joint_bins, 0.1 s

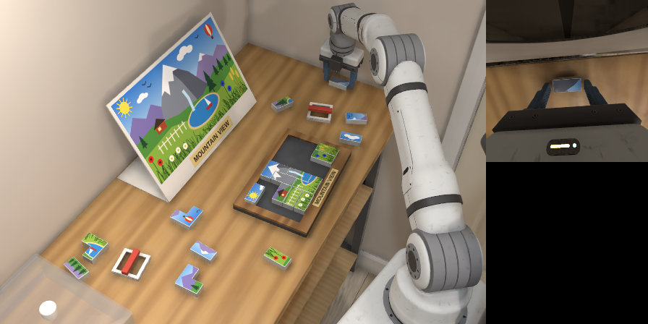R joints 40 59 57 -6 57 42, 608 -491 22, 3 -13 -99, -98 -18 0, 67. Torso joints 493. Base. Camera -88 724 1136, 45 -52 -73, -75 -66 0

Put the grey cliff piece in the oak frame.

128 128 128 128 128 128 117 128 128 128 128
